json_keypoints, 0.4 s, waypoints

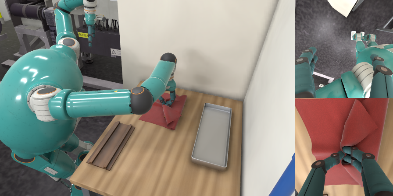R 556 -53 903, 0 0 -100, 87 -49 1, 0, tips 0 -7 145, 12 6 146, -12 6 145. L 197 328 1099, -11 -1 -99, 0 -100 1, 126, tips 0 75 145, 12 -74 147, -12 -74 147. Base. Camera 340 -891 1583, 12 79 -60, 99 -14 1
{"right": {"points": [555.1, -52.6, 1023.3, 547.0, -47.9, 903.3, 564.4, -57.8, 903.4], "thumb": [0.0, -6.7, 144.8], "index": [11.5, 5.6, 146.0], "middle": [-11.5, 5.7, 145.0]}, "left": {"points": [210.0, 329.3, 1218.6, 197.0, 255.1, 1100.0, 197.3, 401.2, 1098.5], "thumb": [0.0, 75.1, 145.5], "index": [11.5, -74.0, 146.6], "middle": [-11.5, -74.0, 146.6]}, "base": [0.0, 0.0, 0.000]}

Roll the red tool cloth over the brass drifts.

{"right": {"points": [551.6, -50.5, 1031.0, 533.3, -40.3, 910.9, 570.5, -61.5, 911.1], "thumb": [0.0, -20.0, 145.2], "index": [11.5, 21.4, 147.2], "middle": [-11.5, 19.3, 146.6]}, "left": {"points": [210.3, 329.1, 1218.7, 197.3, 254.8, 1100.1, 197.6, 400.9, 1098.6]}, "base": [-0.1, 0.1, 0.000]}
